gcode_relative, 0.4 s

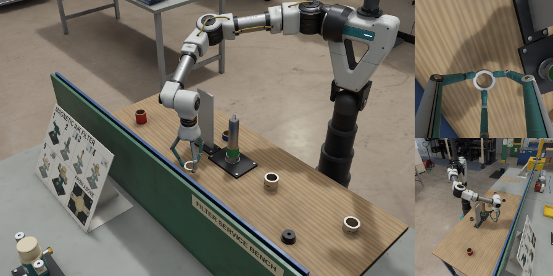R 564 -377 872, 0 0 -100, -44 90 0, 46, tips 0 -28 198, 26 15 198, -25 16 198. Base. Camera 1524 459 1968, -63 -49 -60, -61 79 -1

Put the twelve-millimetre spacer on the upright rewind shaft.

G91 G1 X-32.1 Y16.3 Z89.3 A0.0 B0.0 C0.0 S31.7
M100 (thumb) 0.0 -3.0 1.8
M100 (index) 3.0 2.2 3.0
M100 (middle) -3.2 2.0 3.0
